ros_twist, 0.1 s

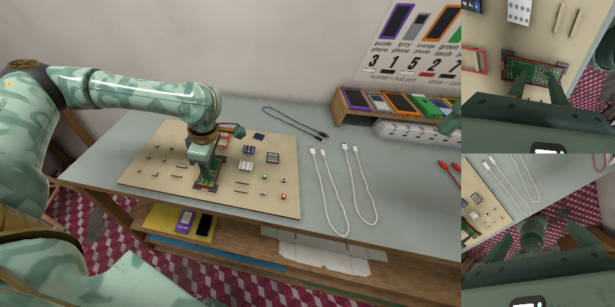R 471 -190 297, 0 0 -100, 0 -100 0, 110. L 420 239 42, 1 -1 -100, -96 -27 -1, 43. Base. Head 28 47. Camera 172 38 439, 60 32 -73, 47 -88 0

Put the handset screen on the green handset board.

right_twist: {linear: {x: 0.000, y: 0.000, z: 0.000}, angular: {x: 0.00, y: 0.00, z: 0.00}}
right_gripper: {position: 0.110}
left_twist: {linear: {x: 0.097, y: -0.025, z: 0.012}, angular: {x: -0.01, y: -0.01, z: -0.75}}
left_gripper: {position: 0.051}
cmd_vel: {linear: {x: 0.000, y: 0.000}, angular: {z: 0.00}}
head: {pan: 0.00, tilt: 0.00}
